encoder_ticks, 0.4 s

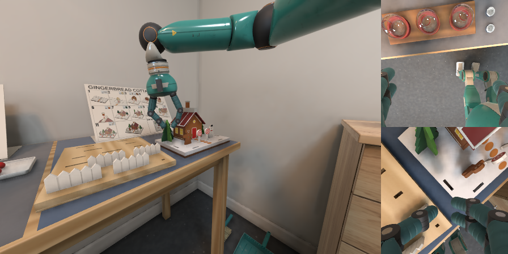R joints 121 68 -84 100 -86 92 -1, 545 -222 110, 5 -17 -98, -51 -85 13, 17, tips 0 -17 145, 12 17 146, -12 16 146. L joints 127 104 -57 120 -55 113 -35, 355 323 296, 0 0 -100, 0 -100 0, 126, tips 0 75 145, 12 -74 147, -12 -74 147. Torso joints 352. Base. Head -34 10. Camera 168 -52 170, 81 -55 -18, -56 -83 0
3425,2819,1097,3182,1066,3100,2033,17,0,-17,145,12,17,146,-12,16,146,3497,3228,1395,3413,1423,3332,1648,126,0,75,145,12,-74,147,-12,-74,147,352,0,0,2048,1658,2163

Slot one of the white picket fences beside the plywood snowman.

3439,2761,1074,3158,1073,3104,2264,17,0,-17,145,12,17,146,-12,16,147,3492,3230,1391,3416,1420,3327,1645,126,0,75,145,12,-74,147,-12,-74,147,355,0,0,2048,1657,2165
